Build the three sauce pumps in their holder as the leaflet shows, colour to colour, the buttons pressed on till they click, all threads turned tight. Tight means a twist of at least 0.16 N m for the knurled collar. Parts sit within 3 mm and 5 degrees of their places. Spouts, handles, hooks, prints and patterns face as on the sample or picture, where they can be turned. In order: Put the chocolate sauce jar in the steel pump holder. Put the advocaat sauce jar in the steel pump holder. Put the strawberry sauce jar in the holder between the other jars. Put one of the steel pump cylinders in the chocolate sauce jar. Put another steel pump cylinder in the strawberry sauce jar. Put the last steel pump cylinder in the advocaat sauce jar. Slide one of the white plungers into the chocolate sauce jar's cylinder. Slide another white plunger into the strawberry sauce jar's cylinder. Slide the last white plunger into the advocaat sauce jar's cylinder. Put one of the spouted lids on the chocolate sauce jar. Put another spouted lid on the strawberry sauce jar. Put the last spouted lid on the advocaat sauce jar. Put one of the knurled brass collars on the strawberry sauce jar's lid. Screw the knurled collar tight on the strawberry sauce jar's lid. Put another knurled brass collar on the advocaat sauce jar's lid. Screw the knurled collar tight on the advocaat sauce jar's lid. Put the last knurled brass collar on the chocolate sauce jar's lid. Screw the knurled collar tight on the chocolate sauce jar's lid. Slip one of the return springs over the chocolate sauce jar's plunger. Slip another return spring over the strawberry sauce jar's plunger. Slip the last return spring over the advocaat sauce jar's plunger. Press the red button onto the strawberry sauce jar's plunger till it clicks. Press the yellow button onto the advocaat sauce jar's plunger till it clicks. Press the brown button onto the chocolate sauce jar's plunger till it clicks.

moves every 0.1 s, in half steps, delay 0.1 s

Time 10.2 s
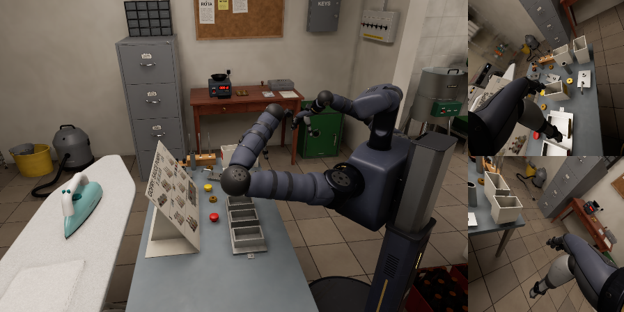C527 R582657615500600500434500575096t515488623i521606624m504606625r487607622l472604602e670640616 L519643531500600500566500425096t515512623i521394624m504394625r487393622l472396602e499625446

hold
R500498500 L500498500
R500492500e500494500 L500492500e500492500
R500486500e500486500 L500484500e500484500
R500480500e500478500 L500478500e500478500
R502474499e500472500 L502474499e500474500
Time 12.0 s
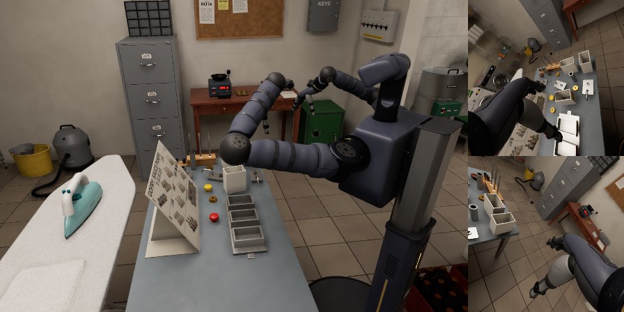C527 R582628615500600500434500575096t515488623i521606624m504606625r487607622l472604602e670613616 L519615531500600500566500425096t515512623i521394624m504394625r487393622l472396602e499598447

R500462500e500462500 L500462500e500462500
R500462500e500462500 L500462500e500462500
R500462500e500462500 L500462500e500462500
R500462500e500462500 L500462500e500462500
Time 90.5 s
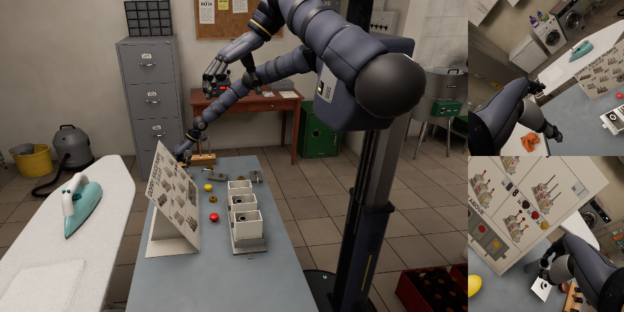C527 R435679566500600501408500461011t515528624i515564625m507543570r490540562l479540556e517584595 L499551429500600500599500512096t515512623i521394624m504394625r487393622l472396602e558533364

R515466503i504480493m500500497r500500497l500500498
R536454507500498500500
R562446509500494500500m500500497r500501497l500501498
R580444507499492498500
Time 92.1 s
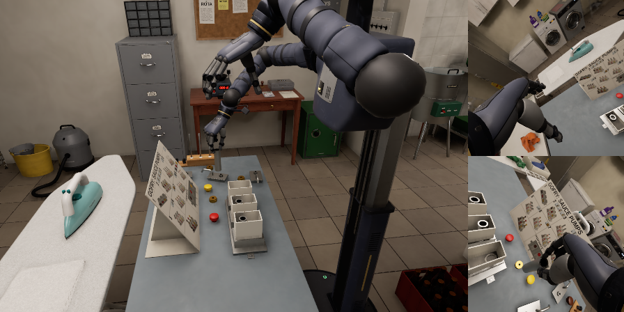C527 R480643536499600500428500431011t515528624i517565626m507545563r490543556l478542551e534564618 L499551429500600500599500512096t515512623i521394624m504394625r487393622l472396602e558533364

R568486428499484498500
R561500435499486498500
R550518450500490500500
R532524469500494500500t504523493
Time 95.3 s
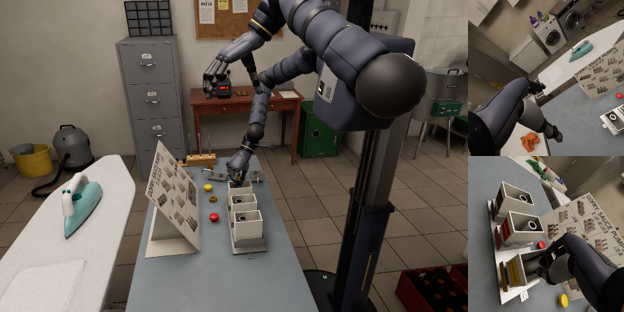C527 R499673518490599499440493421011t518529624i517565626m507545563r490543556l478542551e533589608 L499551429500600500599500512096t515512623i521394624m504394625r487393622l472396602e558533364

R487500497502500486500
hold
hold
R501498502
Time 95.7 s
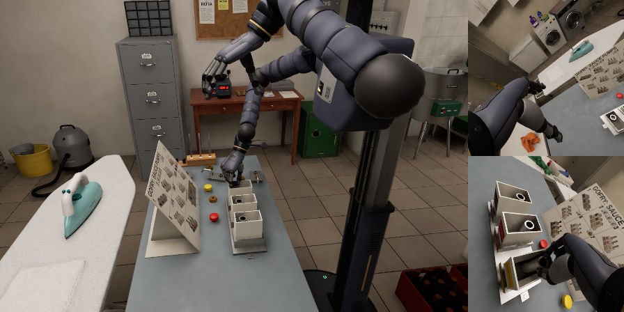C527 R497674517500600500439500421011t518529624i517565626m507545563r490543556l478542551e527585605 L499552428500600500599500512096t515512623i521394624m504394625r487393622l472396602e558533364

R500500500t500517495i501484495
R500506500t500506499i500494499
R504508499t500499500i500501500
R504506499t501498500i501502500
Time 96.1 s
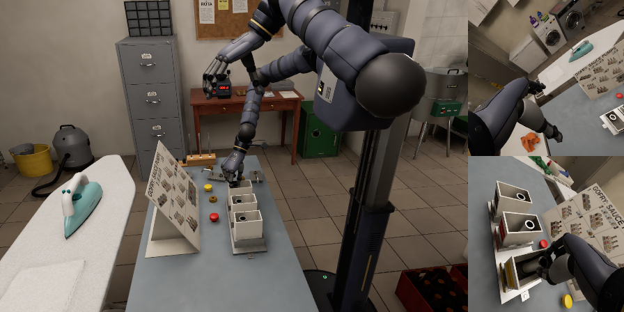C527 R497674518500600500439500421012t517528625i516565626m507545563r490543556l478542551e527586605 L499551429500600500599500512096t515512623i521394624m504394625r487393622l472396602e558533364

Rt501497500i501503500
Rt500496500i501504500
hold
Rt498495500i500504500
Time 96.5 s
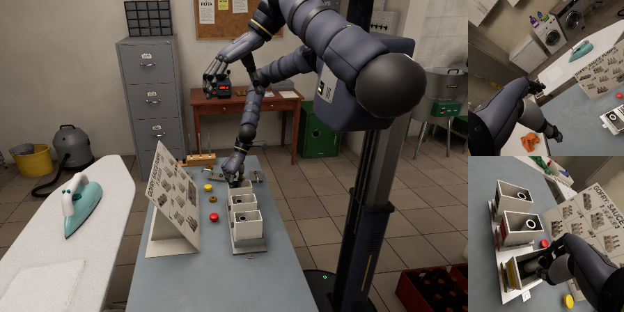C527 R497675518500600500439500421014t519527624i517567626m507545563r490543556l478542551e528586605 L499551429500600500599500512096t515512623i521394624m504394625r487393622l472396602e558533364

Ri500505500
Rt498494500
Rt497493500i500506500
R500500500i500507501
R500496500t497492501i501508501
R500490500t497491501
R498478501t496491501i501508501
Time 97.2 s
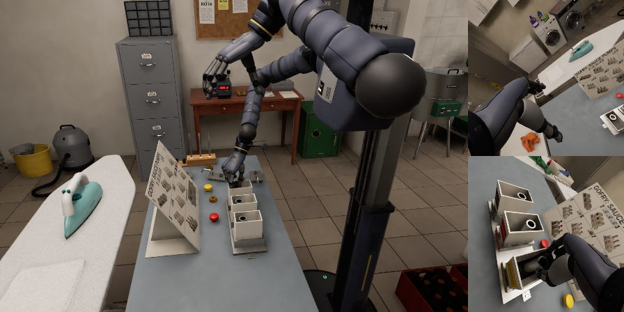C527 R497675517500600500439500421016t520526624i517568625m507545563r490543556l478542551e528586605 L499551429500600500599500512096t515512623i521394624m504394625r487393622l472396602e558533364

R498468501t494496500i497503500m499499511r500497510l501497509
R500468500t496507499i498494499l501498508
R500474500t499517497i500484497m500500506r500499505l500499504e494482505
R501486502t502524494i502478494m500500497r500500497l500500498e494486502
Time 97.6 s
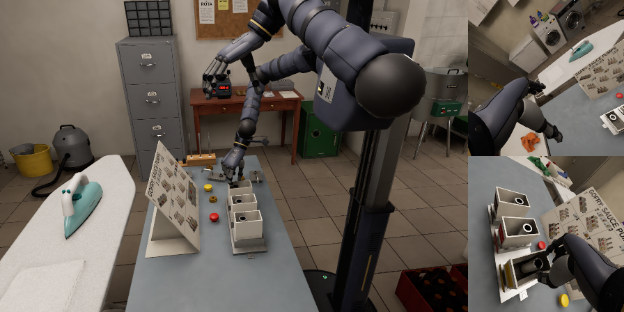C527 R497669517500600500439500421022t515521624i516572625m506543571r490540563l479539558e527583606 L499551428500600500599500512096t515512623i521394624m504394625r487393622l472396602e558533364

Rt500496501i499504501m500500502r500500502l500500501
Rm500500502r500500502
Rr500500502l500500502
Rt500494501m500500501r500500501l500500501
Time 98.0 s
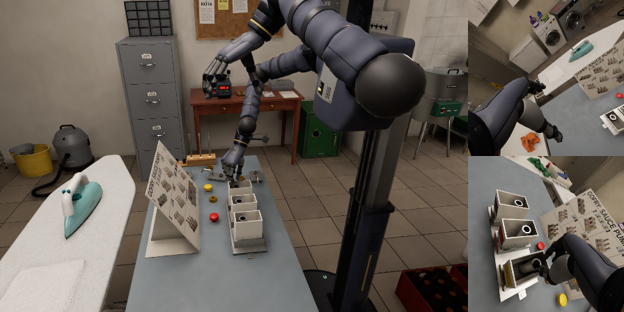C527 R497667518500600500439500421011t515529623i516566625m506543573r490540565l478539559e527581607 L499551429500600500599500512096t515512623i521394624m504394625r487393622l472396602e558533364

Rt500494501i500506501m500500505
Rt500485502i502516502m499503521
Rt500477501i504526500m498523542
Rt500470498i506525499m499549544
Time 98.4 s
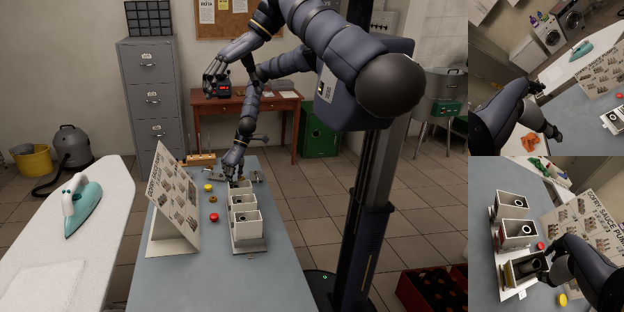C527 R497667518500600500439500421027t515518625i516577627m506543581r490540566l478539559e527581607 L499551429500600500599500512096t515512623i521394624m504394625r487393622l472396602e558533364

Ri506516498m501557528
Rt500487497i505509498m502540509
Ri503505499m501519501
Rm500506499
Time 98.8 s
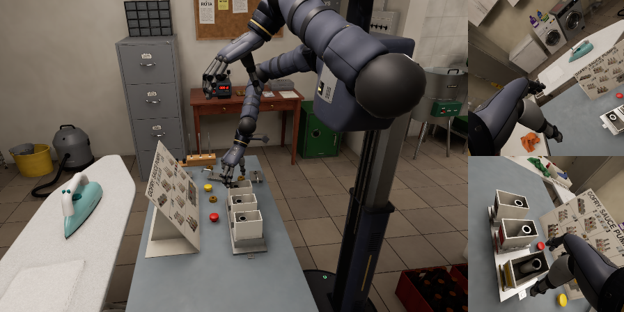C527 R497667518500600500439500421096t515489624i523603625m506600626r490540566l478539559e527581607 L499551429500600500599500512096t515512623i521394624m504394625r487393622l472396602e558533364

Ri500502499
hold
Rt500504501i500497501m500498500
R498492507501500504500t500515501i500487501m500489500
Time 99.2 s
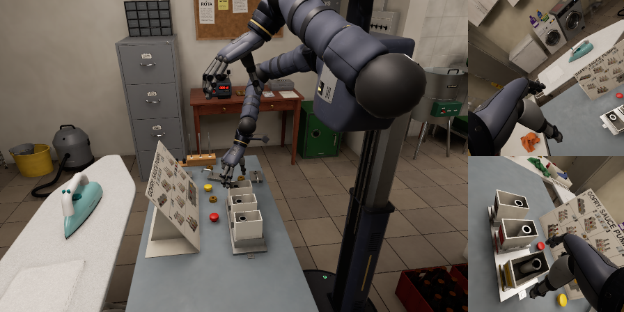C527 R497667518500600500439500421096t515488623i524605624m506606625r490540566l478539559e527581607 L499551429500600500599500512096t515512623i521394624m504394625r487393622l472396602e558533364

R494480521502498509500t500517501i500485501m500487500
R486468547505496516500t500514500i500488500m500487500
R478458574511494527500t500513500i500489500m500488500
R474460595513492536500t500514500i500488500m500488500
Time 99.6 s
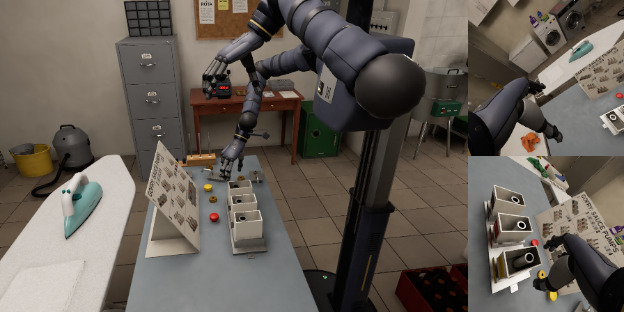C527 R495662525490599503441497419070t515506624i524589625m506591625r490540566l478539560e530578611 L499552428500600500599500512096t515512623i521394624m504394625r487393622l472396602e558533364

R470470606516490539500t500514500i500488500m500488500
R469478612518490542500t500511500i500488500m500488500
R468484610521490545500t500509500i500488500m500488500
R468488608522490546500t500508500i500489500m500488500
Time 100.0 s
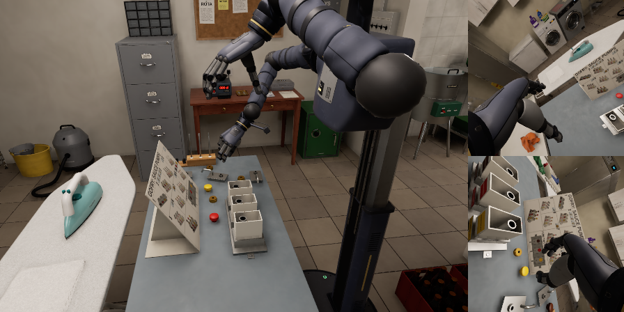C527 R487655549461591514449491415038t515522624i524573626m506576625r490540566l478539560e545570623 L499551429500600500599500512096t515512623i521394624m504394625r487393622l472396602e558533364

R468490608522490546500t500502500i500494500m500495500
R468490608524492545500t500502500i500497500m500495500
R468492608524492545500i500498500m500499500
R466492607525492547500t500502500i500499500m500498500
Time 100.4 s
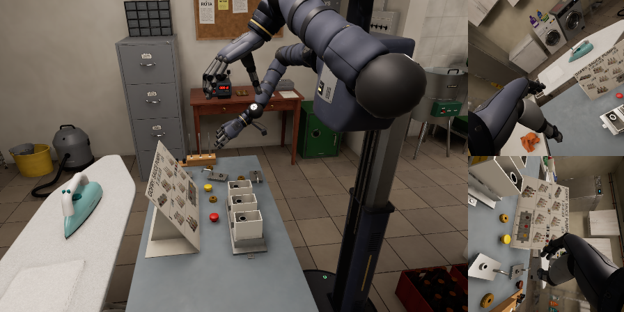C527 R479652573432569524458490410025t515526624i524565626m506567625r490540566l478539560e557566628 L499551429500600500599500512096t515512623i521394624m504394625r487393622l472396602e558533364

R464490608526492546500t501506499i500497499m500497499
R464492608525494544500t501513497i499494498m500493498r500500497l501500497
R465496610524496542500t500501500i500501500m501500500r500500501l501500500
R464506608524496540500t499496501r500500501
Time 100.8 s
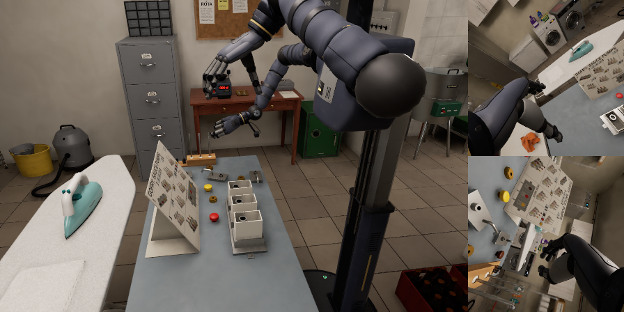C527 R471649597413538530465494407011t516535623i523561624m506562624r490540564l479539558e560565629 L499551429500600500599500512096t515512623i521394624m504394625r487393622l472396602e558533364

R464518606522498536500
R471524585517498527500t500497501m500501501
R481522556511500517500
R489516532508502509500
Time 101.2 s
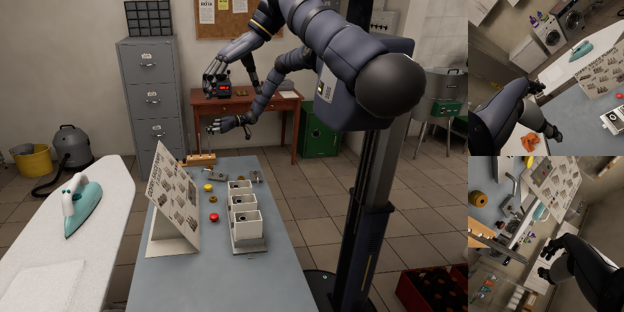C527 R464652618406512532468500405021t515529624i524565625m507565625r490540566l479539559e557574626 L499551429500600500599500512096t515512623i521394624m504394625r487393622l472396602e558533364

hold
hold
hold
hold
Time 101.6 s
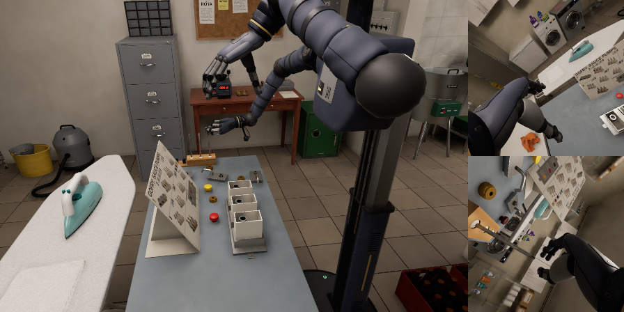C527 R463653620406509533467501405021t515529625i524565625m507565626r490540566l479539559e556578624 L499551428500600500599500512096t515512623i521394624m504394625r487393622l472396602e558533364

R500518503
R500534503497500500500
R500542500
R498540501
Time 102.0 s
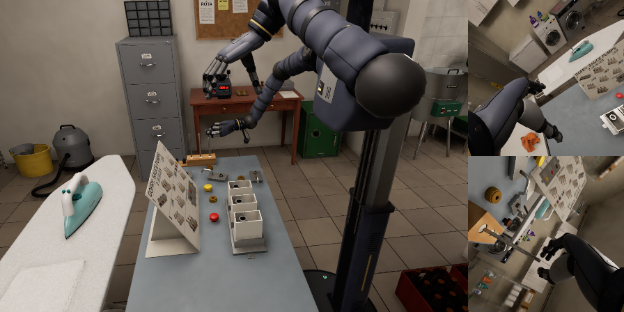C527 R463658620406509532467500405021t515529625i524565625m507565626r490540566l479539559e555581623 L499551429500600500599500512096t515512623i521394624m504394625r487393622l472396602e558533364

R500532500
R500520500
hold
hold
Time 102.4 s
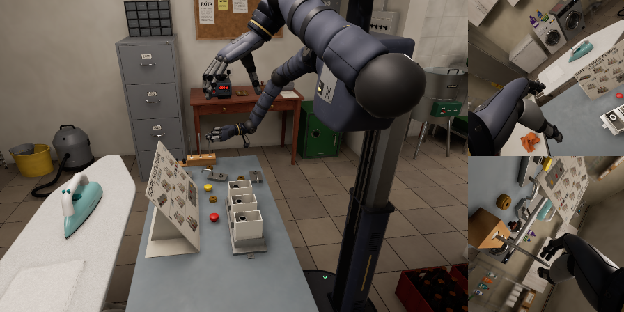C527 R463664620406509532467500405021t515529625i524565625m507565626r490540566l479539559e553588619 L499551429500600500599500512096t515512623i521394624m504394625r487393622l472396602e558533364

hold
R503500500
R503500500502500499500
hold
hold
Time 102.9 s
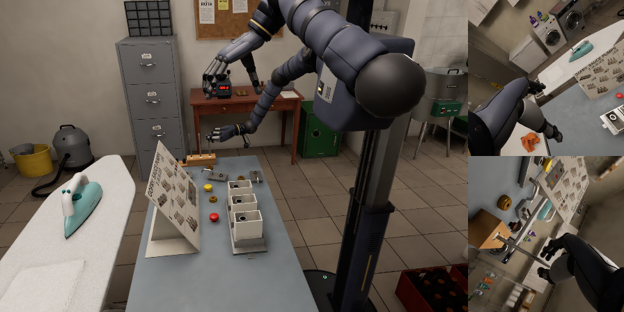C527 R463664620406509532467500405021t515529625i524565625m507565626r490540566l479539559e553588619 L499551429500600500599500512096t515512623i521394624m504394625r487393622l472396602e558533364

hold
Rt500506500i500495500m500494500
hold
Rt500506500i500495500m500494500
Rt500506500i500495500m500494500
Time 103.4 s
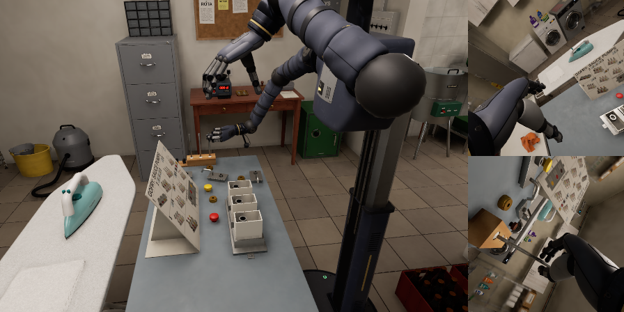C527 R463664620406509533467501405012t515534625i524560625m507560626r490540566l479539559e553587619 L499551429500600500599500512096t515512623i521394624m504394625r487393622l472396602e558533364

Rt500505500i500495500m500494500
Rt500505500i500494500m500494500
Rt500500499i500494500m500499499
Rt500507498i499498499m499496498
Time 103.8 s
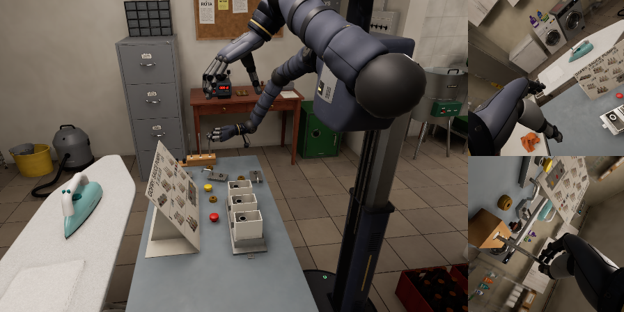C527 R463664620406509533467501405005t515536626i524556626m507555627r490540566l479539559e553587619 L499551429500600500599500512096t515512623i521394624m504394625r487393622l472396602e558533364

Rt501514496i499497498m499494497r500500498l500500498
Rt502519494i498495497m499493497r500500497
Ri498493497m500492496r500500497l501500497
Rr500500497
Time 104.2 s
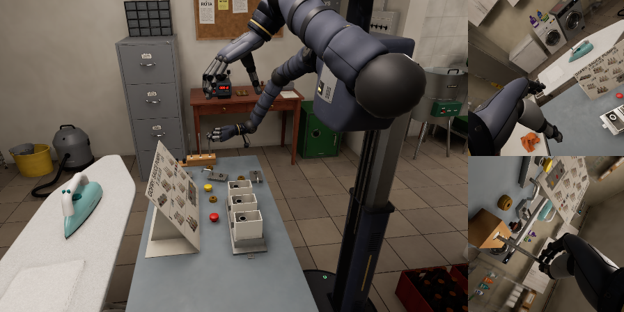C527 R463664620406509533467501405003t515538625i524556626m506555626r490540564l479539558e553587619 L499551429500600500599500512096t515512623i521394624m504394625r487393622l472396602e558533364

Rr500500497l501501497
Rr500500497
hold
Rm499493497r500500498l501499501
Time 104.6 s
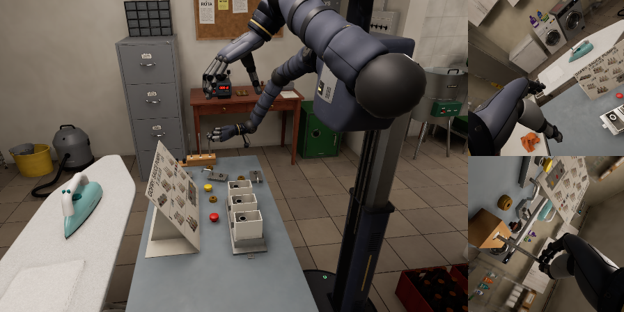C527 R463664620406509533467501405003t515538625i523555625m507555626r490540560l479540554e553587619 L499551429500600500599500512096t515512623i521394624m504394625r487393622l472396602e558533364

hold
hold
Rl501499501
hold
Rm499494497l501499501
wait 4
R500498500
R500494500
R500484500
R500474500
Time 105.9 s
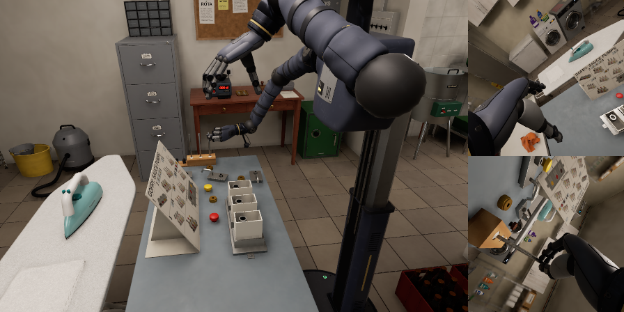C527 R463664621406509533467501405003t515538625i523556626m507556626r491540559l480538556e553587619 L499551429500600500599500512096t515512623i521394624m504394625r487393622l472396602e558533364

R500460500
R502448493
R510440464
R519440431500498500500
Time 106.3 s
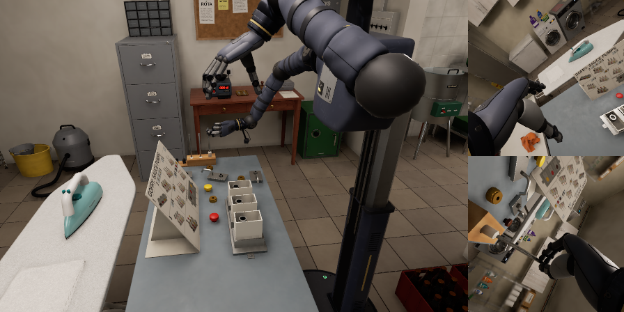C527 R463656620406509533467501406003t515538625i523556626m507556626r491540559l480538556e555580624 L499551429500600500599500512096t515512623i521394624m504394625r487393622l472396602e558533364

R527444409
R528450398
R529456392
R529458392500498503500
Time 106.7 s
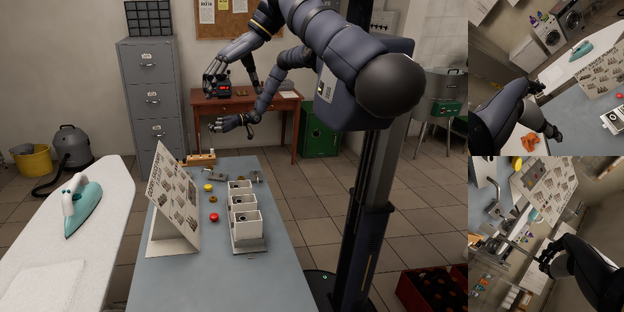C527 R468644602406510532468501405003t515538625i523556626m507556626r491540559l480538556e560569628 L499551429500600500599500512096t515512623i521394624m504394625r487393622l472396602e558533364

R530462391
R530464391500498500500
R532464390500498500500
R531466388
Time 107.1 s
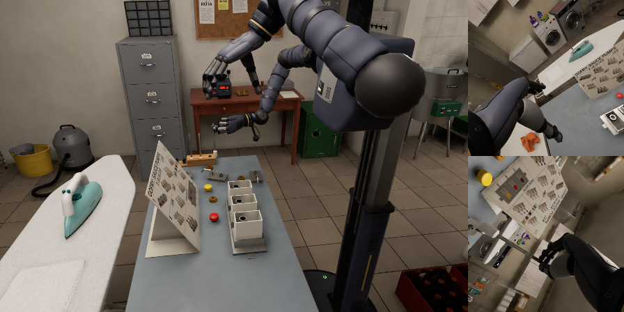C527 R474635578406509532468500405003t515538625i523556626m507556626r491540559l480538556e560569628 L499551429500600500599500512096t515512623i521394624m504394625r487393622l472396602e558533364

R531470388e479540484
R531474388500498500500
R531476388
R531480388
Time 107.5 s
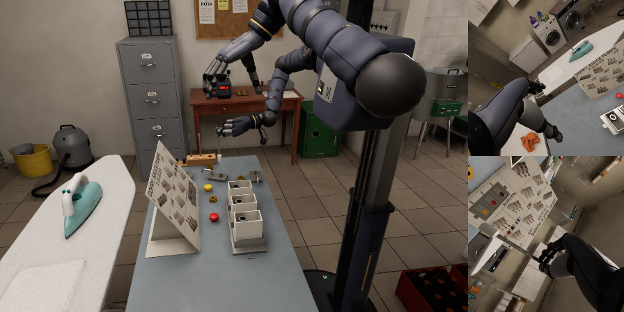C527 R481628554405509531469500405003t515538625i523556626m507556626r491540559l480538556e557577625 L499551429500600500599500512096t515512623i521394624m504394625r487393622l472396602e558533364

R532482387501498502500
R532486387e469586435
R532490387500498500500e467588424
R531490385e473588412
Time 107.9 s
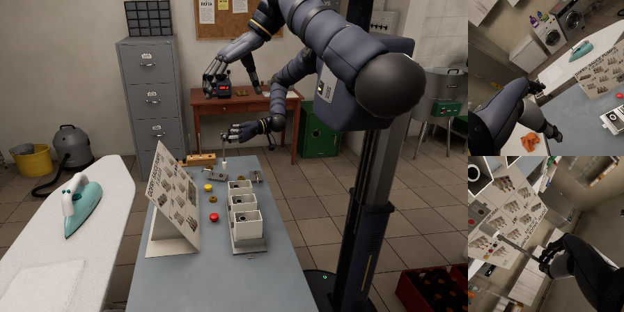C527 R488625529405509530470501405003t515538625i523556626m507556626r491540559l480538556e551595613 L499551429500600500599500512096t515512623i521394624m504394625r487393622l472396602e558533364

R532494384500498500500e479586401
R532498384e485578392
R532502387e491570387
R532504387e497558384
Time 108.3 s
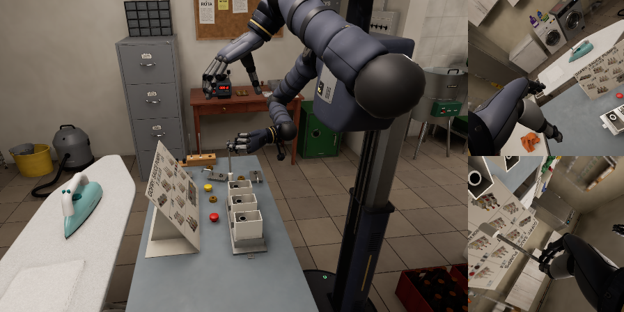C527 R495624504405509530470501405003t515538625i523556626m507556626r491540559l480538556e546614592 L499551429500600500599500512096t515512623i521394624m504394625r487393622l472396602e558533364

R532508387500498500500e504550384
R532512387e510540384
R532522392e513530392
R527528403e516520405
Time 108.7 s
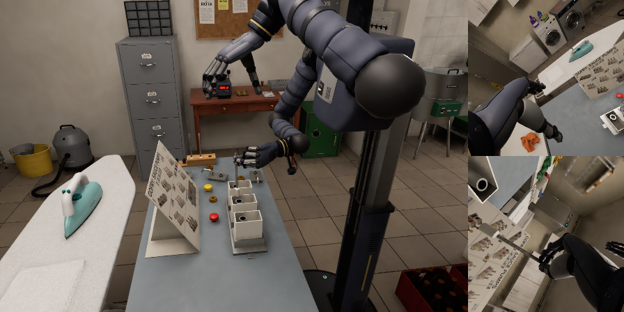C527 R502625479405509529471501404003t515538625i523556626m507556626r491540559l480538556e546625567 L499551429500600500599500512096t515512623i521394624m504394625r487393622l472396602e558533364

R517532438e515510442
R509532472e508504478
R503522495
hold
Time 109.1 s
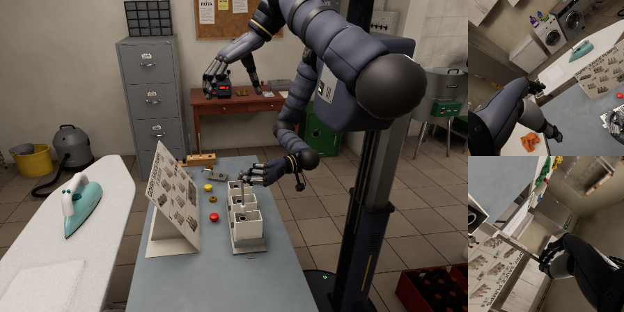C527 R506632464405508529471501404003t515538625i523556626m507556626r491540559l480538556e549628552 L499551428500600500599500512096t515512623i521394624m504394625r487393622l472396602e558533364

hold
hold
R502504499501500502500
R502510499504500505500
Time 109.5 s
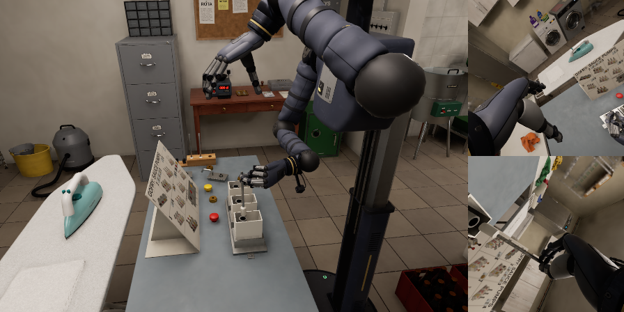C527 R506633464405509529471500404003t515538625i523556626m507556626r491540559l480538556e549628552 L499551429500600500599500512096t515512623i521394624m504394625r487393622l472396602e558533364

R502516499504500505500
R501516502501500504500
hold
hold
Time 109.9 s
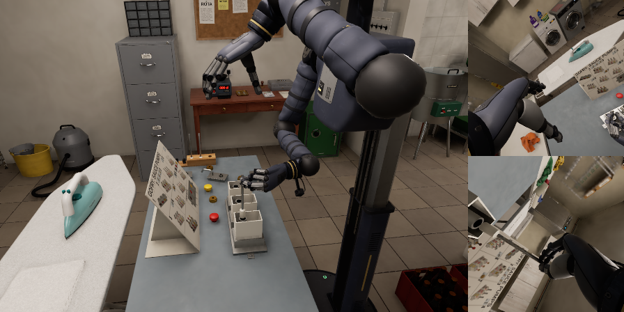C527 R506636464404505529471501404003t515538625i523556626m507556626r491540559l480538556e550629552 L499551428500600500599500512096t515512623i521394624m504394625r487393622l472396602e558533364

hold
R502500499
R502502499500502500500
hold
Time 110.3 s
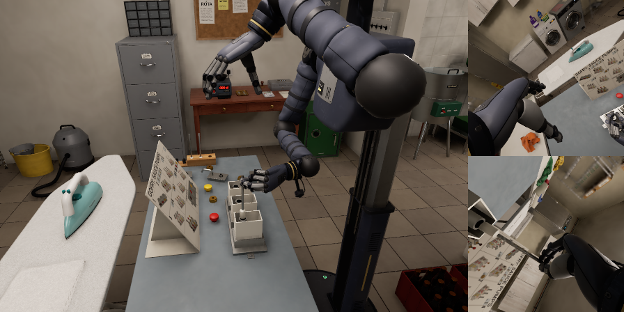C527 R506636464404505529471501404003t515538625i523556626m507556626r491540559l480538556e550629552 L499551428500600500599500512096t515512623i521394624m504394625r487393622l472396602e558533364

R501500502500502500500
R500504500
R500508500
R500510500
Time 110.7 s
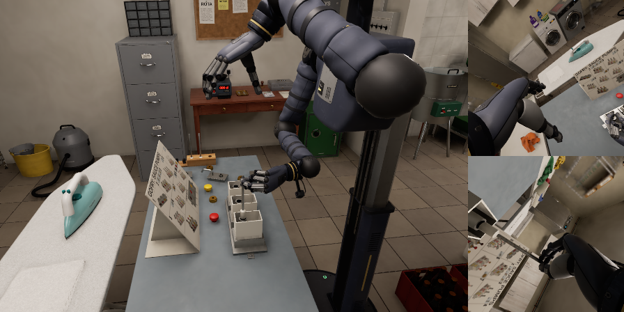C527 R506637464405505530470501405003t515538625i523556626m507556626r491540559l480538556e551629551 L499551428500600500599500512096t515512623i521394624m504394625r487393622l472396602e558533364

R502512499
R502510499
R501506502
hold
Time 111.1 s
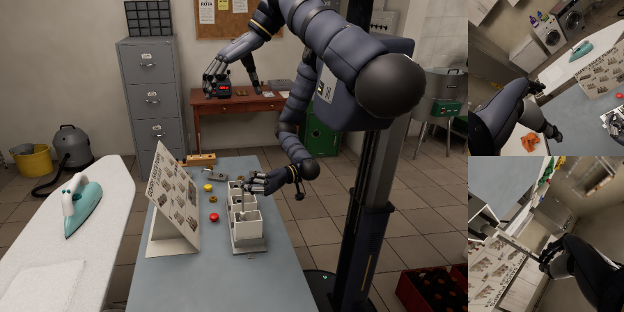C527 R506639464405505530470501405003t515538625i523556626m507556626r491540559l480538556e551629551 L499551429500600500599500512096t515512623i521394624m504394625r487393622l472396602e558533364

hold
hold
R500512500
R500524500
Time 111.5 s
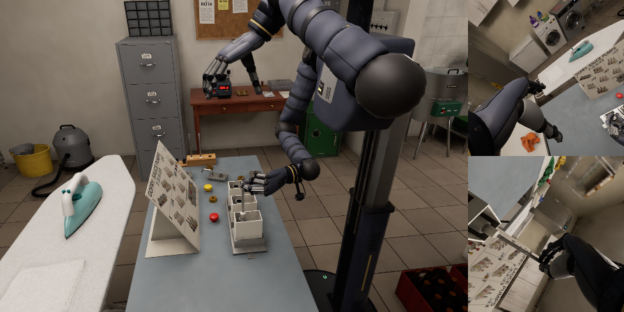C527 R506639464405505530470501405003t515538625i523556626m507556626r491540559l480538556e551629551 L499551429500600500599500512096t515512623i521394624m504394625r487393622l472396602e558533364

R500532500
R500538500
R500542500
R498544501
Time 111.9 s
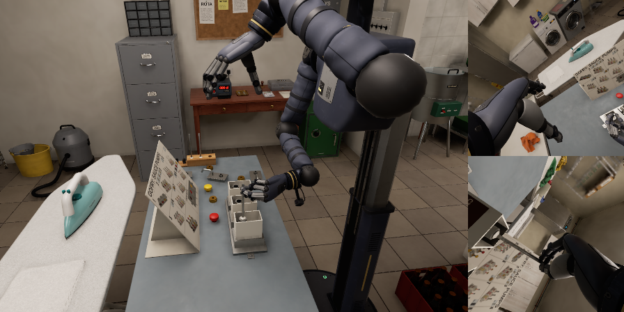C527 R506646464405505530470501405003t514538625i523556626m507556626r491540559l480538556e552629551 L499551429500600500599500512096t515512623i521394624m504394625r487393622l472396602e558533364

R498544501
R500542500e499500493
R500542500500500497500
R498540501
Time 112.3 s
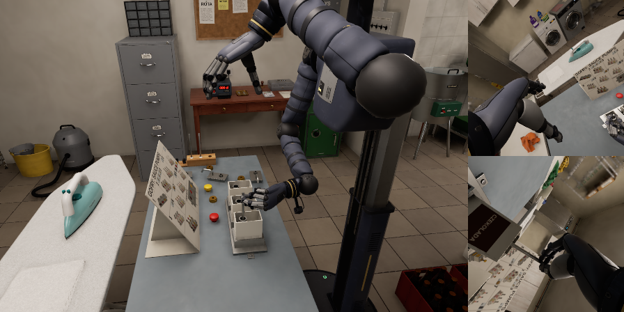C527 R506654464405505530470501405003t514538625i523556626m507556626r491540559l480538556e553630549 L499551429500600500599500512096t515512623i521394624m504394625r487393622l472396602e558533364

R498536501
R500528500
R500520500
R500514500
